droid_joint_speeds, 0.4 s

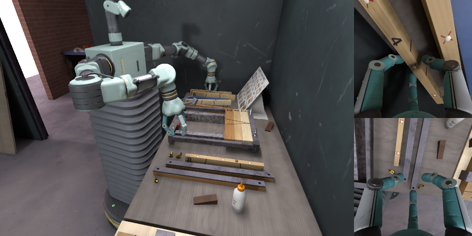R joints 95 49 -94 120 -132 100 -42, 482 -218 220, 24 0 -97, -11 -99 -3, 44, tips 0 -30 147, 26 15 146, -26 15 147. L joints 85 78 -123 56 -94 65 -123, 338 743 40, -2 14 -99, 14 -98 -14, 44, tips 0 30 147, 26 -15 147, -26 -15 146. Torso joints 433. Base. Camera 779 -850 663, -39 79 -48, 91 42 -3

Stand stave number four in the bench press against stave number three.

[0.00, 0.00, 0.00, 0.00, 0.00, 0.00, 0.00, 0.50, 0.000, -0.035, 0.000, 0.031, 0.019, 0.000, -0.030, 0.017, 0.000, 0.00, 0.00, 0.00, 0.00, 0.00, 0.00, 0.00, 0.76, 0.000, -0.014, 0.001, -0.010, 0.005, 0.000, 0.011, 0.007, 0.000, 0.000, 0.000, 0.000, 0.000]
